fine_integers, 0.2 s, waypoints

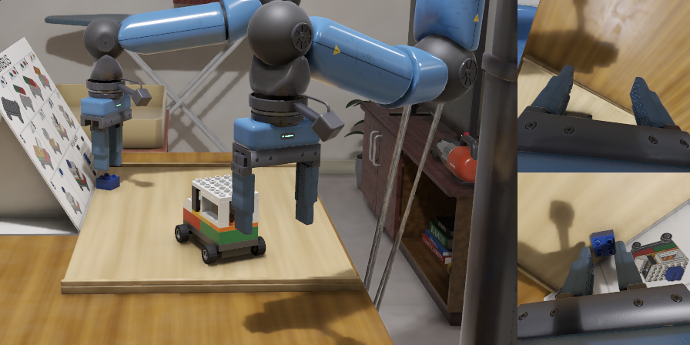R 598 -145 63, 0 0 -100, 48 88 0, 30. L 345 417 144, 0 0 -100, 91 41 0, 74. Base. Camera 450 1410 482, -8 -96 -27, -100 8 2
59817,-14502,6271,7736,30448,-65,3027,34482,41708,14377,17123,26330,-24,7445,0,0,0

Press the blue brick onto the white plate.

59838,-14499,5337,7744,30448,-66,3027,34498,41705,14366,17123,26332,-22,7445,-6,-6,0
